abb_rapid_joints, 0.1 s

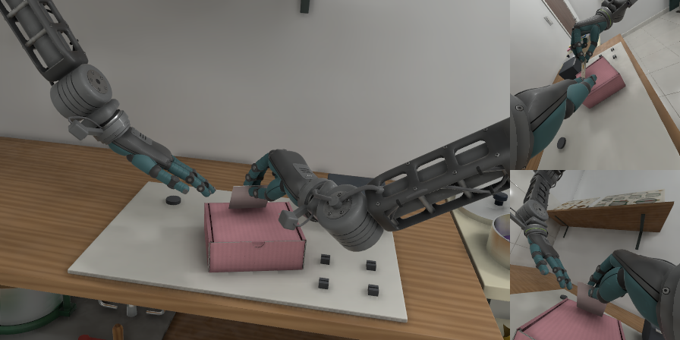R joints -18 23 -78 80 -137 -51 151, 84 92 139, 42 67 -61, 59 31 75, 0, tips 15 40 124, 24 52 125, 6 51 125, -10 43 56. L joints -1 75 -92 111 93 18 -74, 50 268 91, 1 -1 -100, -43 90 -1, 30, tips 56 -104 74, 27 -143 97, 5 -153 102, -17 -142 101. Torso joints 678. Base. Camera -695 -105 497, 90 23 -38, 27 -96 5
T_ROB_R: MoveAbsJ [-18.0,23.5,-78.0,80.0,-136.6,-51.0,150.7], vmax, fine, tool0;
T_ROB_R: g_MoveTo 0.0;
T_ROB_R: Set_thumb [15.0,40.2,124.0];
T_ROB_R: Set_index [23.6,51.9,124.8];
T_ROB_R: Set_middle [6.1,50.9,125.3];
T_ROB_R: Set_ring [-10.1,42.6,56.0];
T_ROB_L: MoveAbsJ [-1.2,74.7,-92.2,110.9,92.7,18.4,-73.9], vmax, fine, tool0;
T_ROB_L: g_MoveTo 29.5;
T_ROB_L: Set_thumb [55.8,-103.7,74.1];
T_ROB_L: Set_index [27.2,-143.0,96.9];
T_ROB_L: Set_middle [4.8,-153.4,101.9];
T_ROB_L: Set_ring [-17.3,-141.9,101.4];
Set_torso [678.0];
Set_base [0.0,0.0,0.0];

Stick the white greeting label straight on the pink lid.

T_ROB_R: MoveAbsJ [-16.0,22.6,-81.5,76.1,-134.6,-54.6,151.0], vmax, fine, tool0;
T_ROB_R: g_MoveTo 0.3;
T_ROB_R: Set_thumb [15.3,49.2,121.0];
T_ROB_R: Set_index [22.1,48.0,123.5];
T_ROB_R: Set_middle [5.7,44.5,122.4];
T_ROB_R: Set_ring [-10.1,42.2,56.1];
T_ROB_L: MoveAbsJ [-1.5,71.5,-92.8,107.9,85.4,21.5,-68.3], vmax, fine, tool0;
T_ROB_L: g_MoveTo 29.6;
T_ROB_L: Set_thumb [55.8,-103.7,74.2];
T_ROB_L: Set_index [26.4,-142.6,97.2];
T_ROB_L: Set_middle [4.7,-152.9,102.4];
T_ROB_L: Set_ring [-18.0,-145.0,97.3];
Set_torso [677.1];
Set_base [0.0,-0.2,0.0];
